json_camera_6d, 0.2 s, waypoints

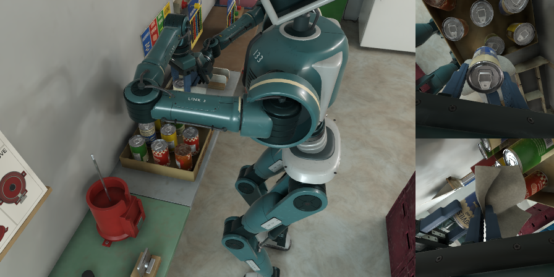R -66 -176 1180, -39 78 -49, 39 62 68, 5. L -86 -176 1127, 2 71 71, -62 -55 56, 53. Base. Camera 1692, -3 -70 -71
{"right": {"position": [-0.066, -0.176, 1.180], "rotation": [-0.834, -0.075, 0.547, 0.388, 0.624, 0.678], "gripper": 0.005}, "left": {"position": [-0.086, -0.176, 1.127], "rotation": [-0.785, 0.446, -0.429, -0.619, -0.549, 0.562], "gripper": 0.053}, "base": [0.000, 0.000, 0.000]}

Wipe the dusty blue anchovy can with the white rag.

{"right": {"position": [-0.066, -0.175, 1.180], "rotation": [-0.834, -0.075, 0.547, 0.388, 0.625, 0.677], "gripper": 0.006}, "left": {"position": [-0.085, -0.162, 1.140], "rotation": [-0.697, 0.520, -0.493, -0.716, -0.487, 0.499], "gripper": 0.042}, "base": [0.000, 0.000, 0.000]}
